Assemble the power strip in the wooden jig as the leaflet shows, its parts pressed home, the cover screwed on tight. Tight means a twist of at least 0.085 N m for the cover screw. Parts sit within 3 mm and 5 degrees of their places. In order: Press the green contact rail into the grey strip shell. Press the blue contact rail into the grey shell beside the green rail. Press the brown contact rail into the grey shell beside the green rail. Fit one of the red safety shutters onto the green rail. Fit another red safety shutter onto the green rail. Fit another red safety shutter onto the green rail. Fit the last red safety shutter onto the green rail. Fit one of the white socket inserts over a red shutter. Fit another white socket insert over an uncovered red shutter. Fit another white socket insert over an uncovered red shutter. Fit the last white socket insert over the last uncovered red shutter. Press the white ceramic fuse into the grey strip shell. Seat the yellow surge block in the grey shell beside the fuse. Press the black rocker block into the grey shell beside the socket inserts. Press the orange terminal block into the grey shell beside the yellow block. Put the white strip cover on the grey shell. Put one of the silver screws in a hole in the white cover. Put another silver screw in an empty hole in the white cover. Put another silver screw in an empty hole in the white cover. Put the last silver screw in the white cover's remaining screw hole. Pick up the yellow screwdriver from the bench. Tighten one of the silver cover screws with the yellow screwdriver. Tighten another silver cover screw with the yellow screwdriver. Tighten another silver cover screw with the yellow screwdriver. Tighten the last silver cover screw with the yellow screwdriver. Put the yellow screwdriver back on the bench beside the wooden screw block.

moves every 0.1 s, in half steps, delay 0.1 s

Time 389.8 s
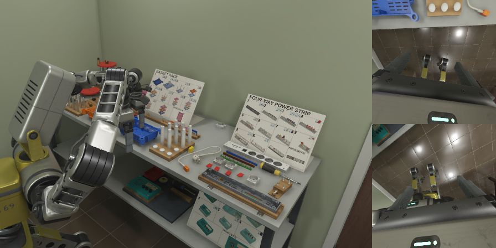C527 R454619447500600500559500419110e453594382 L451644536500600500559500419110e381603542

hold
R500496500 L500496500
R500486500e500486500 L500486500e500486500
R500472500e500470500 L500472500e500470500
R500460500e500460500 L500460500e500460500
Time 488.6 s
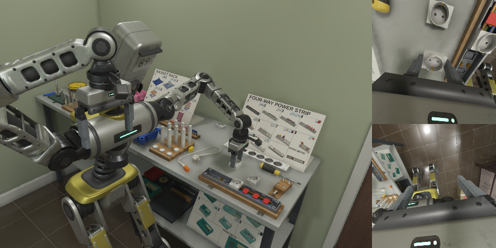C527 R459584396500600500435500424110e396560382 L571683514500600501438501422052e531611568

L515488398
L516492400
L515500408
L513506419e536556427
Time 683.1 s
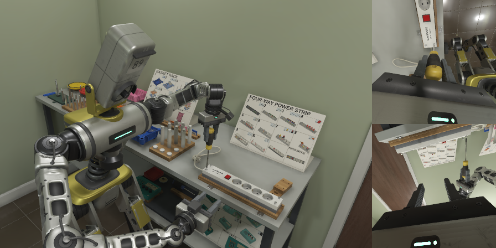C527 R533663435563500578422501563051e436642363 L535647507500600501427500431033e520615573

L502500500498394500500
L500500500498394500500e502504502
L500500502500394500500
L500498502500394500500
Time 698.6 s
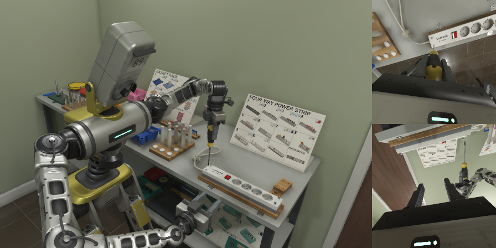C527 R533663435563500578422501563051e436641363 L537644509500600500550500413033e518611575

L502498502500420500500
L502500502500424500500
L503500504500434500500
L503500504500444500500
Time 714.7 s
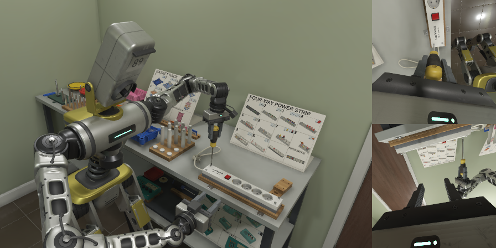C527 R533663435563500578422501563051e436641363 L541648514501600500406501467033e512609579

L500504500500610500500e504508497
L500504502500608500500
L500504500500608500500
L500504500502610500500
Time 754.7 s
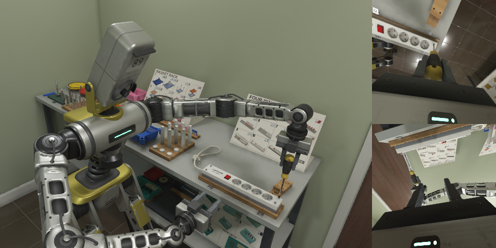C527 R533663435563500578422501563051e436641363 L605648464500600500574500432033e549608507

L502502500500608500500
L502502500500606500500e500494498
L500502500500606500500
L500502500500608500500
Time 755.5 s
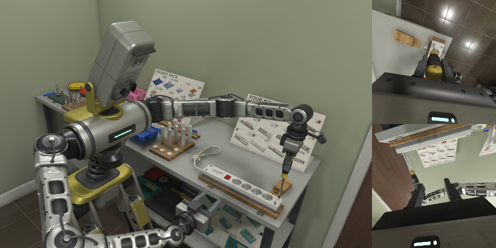C527 R533663435563500578422501563051e436641363 L605648463500600500429500429033e549608506

L500502500500606500500
L500502500500608500500
L500502500500608500500
L500502500500606500500
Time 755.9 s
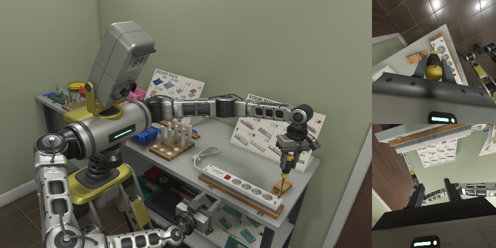C527 R533663435563500578422501563051e436641363 L605648463500600500400500502033e549607506

L500502500500606500500e498496502
L500502500500608500500
L500502502500608498500
L500502502500606498500
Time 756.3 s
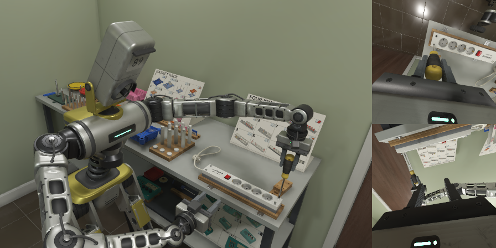C527 R533663435563500578422501563051e436641363 L605648463499600500433500574033e549607507

L500502502500606500500
L500502500500608500500
L500502500500600500500e498496500
L500502500500562500500
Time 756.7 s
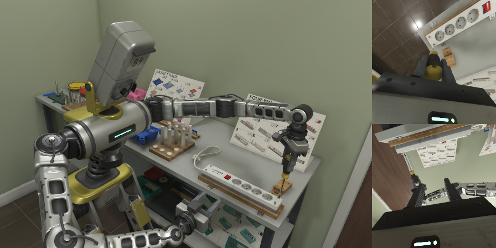C527 R533663435563500578422501563051e436641363 L604648464500600500506500600033e549607507

L500502500500522500500
hold
hold
hold
L500496500500494500500
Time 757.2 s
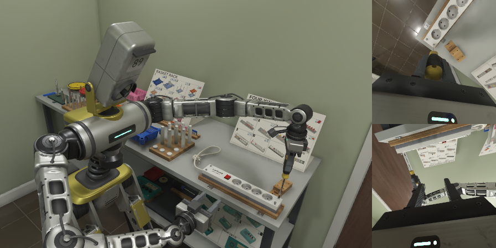C527 R533663435563500578422501563051e436641363 L604648464500600500524500597033e549607507

L500490500500482500500
L500490500500448500500
L500494498500414500500
L502498498502398500500
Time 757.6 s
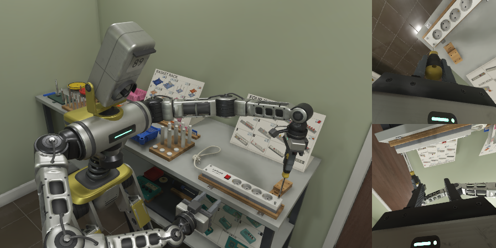C527 R533663435563500578422501563051e436641363 L604646464500600500496500600033e549607506

L502500500502394500500
L500500500500394500500e500496500
L500500500500394500500
L502498500500394500500
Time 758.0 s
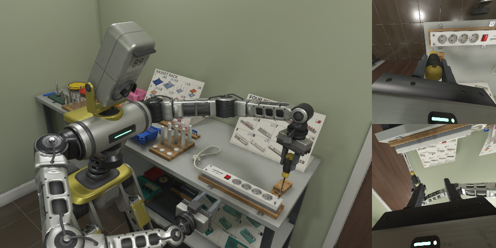C527 R533663435563500578422501563051e436641363 L605647463500600500426500567033e548606506

L502500500500394500500
L500500500500396500500
L500500500500396500500e500496502
L500500500500394500500
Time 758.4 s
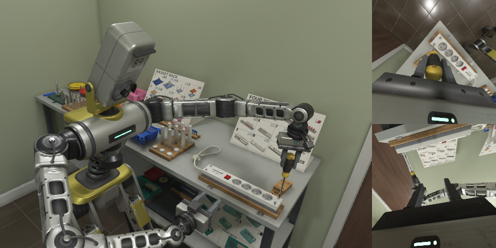C527 R533663435563500578422501563051e436641363 L605647463500600500400500495033e548607506

L500498500500394500500
L500500502500394500500
L500500502500394500500
L500500502500394500500e502494498
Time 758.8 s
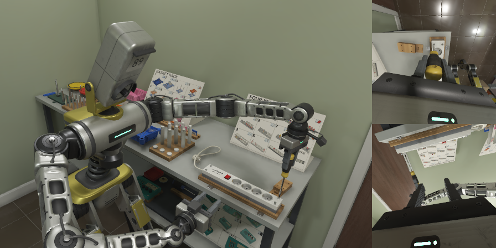C527 R533663435563500578422501563051e436641363 L605647463500600500434500425033e549607506

L500498500500394500500
L500498500500394500500
L500500502500394500500
L500500502500394500500
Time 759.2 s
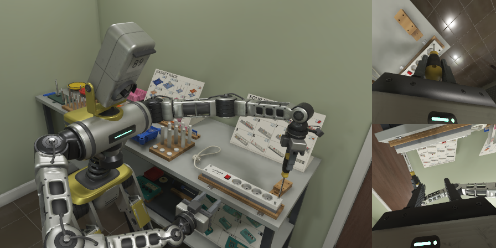C527 R533663435563500578422501563051e436641363 L605646464500600500508500400033e548607506

L498500500500396500500
L498500500500396500500e502496502
L500498500500394500500
L500498500500394500500
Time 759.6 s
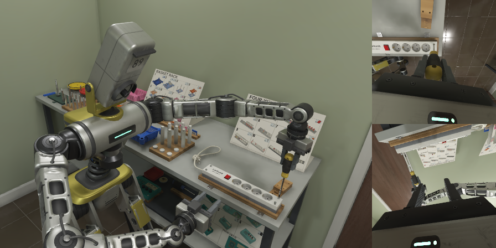C527 R533663435563500578422501563051e436641363 L605646464500600500577500436033e549607506

L498502500500402500500
L498506500500438500500
L500510500500478500500
L500508500
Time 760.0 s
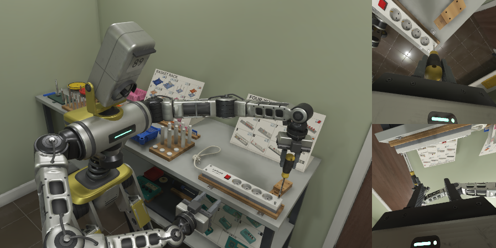C527 R533663435563500578422501563051e436641363 L605647464500600500599500488033e549608507

L500504500500500500500
hold
hold
L500502500500544500500
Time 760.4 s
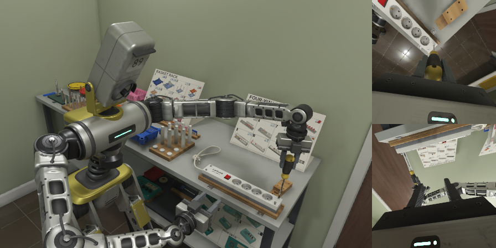C527 R533663435563500578422501563051e436641363 L605648464500600500599500488033e549608507

L500502500500590500500e500494500
L502502500500606500500
L502502500500606500500
L500502500500606500500
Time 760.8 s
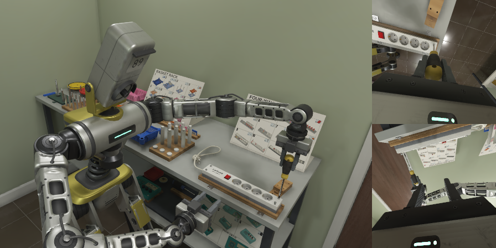C527 R533663435563500578422501563051e436641363 L605648464500600500566500425033e549608507

L500502500500608500500
L500502500500608500500
L500502500502606500500e501494496
L500502500502606500500
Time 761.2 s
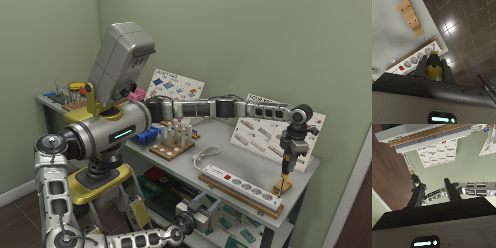C527 R533663435563500578422501563051e436641363 L605648464500600500492500400033e549608507

L500502500500606500500
L500502500500608500500
L500502500502608500500
L500502500502606500500
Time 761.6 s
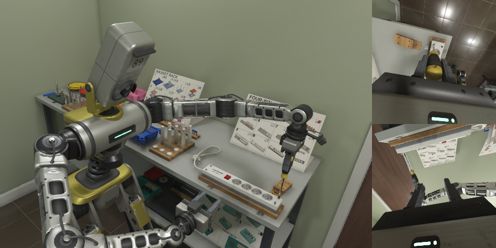C527 R533663435563500578422501563051e436641363 L605648463500600500422500437033e549608507

L500502500502606500500e500494498
L500502500500606500500
L500502500500606500500
L500502500500608500500
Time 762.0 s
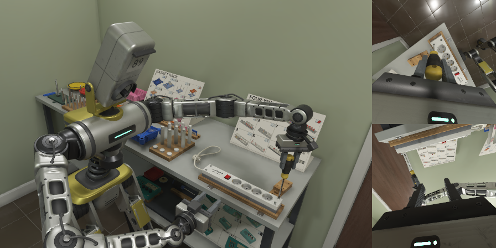C527 R533663435563500578422501563051e436641363 L605648463500600500401500512033e549607507

L500502500502608500500
L500502502500606500500e500496502
L500502502500606500500
L500502502500608500500
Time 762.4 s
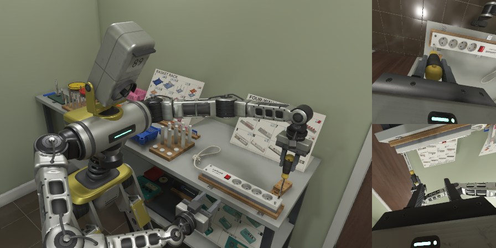C527 R533663435563500578422501563051e436641363 L605648463499600500440500580033e549607507

L500502500500608498500
L500502500500606498500
L500502502500600500500
L500502500500562500500
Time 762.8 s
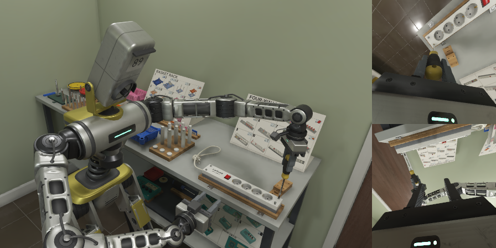C527 R533663435563500578422501563051e436641363 L604648464500600500514500599033e549608507

L500502500502522500500
hold
L500502500500500500500
hold
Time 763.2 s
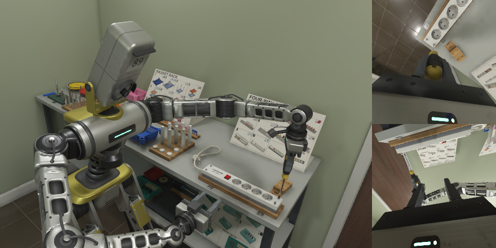C527 R533663435563500578422501563051e436641363 L604648464500600500524500597033e549608507

hold
L502496500500494500500
L502490500500482500500e497488496
L500490500500448500500e499488496
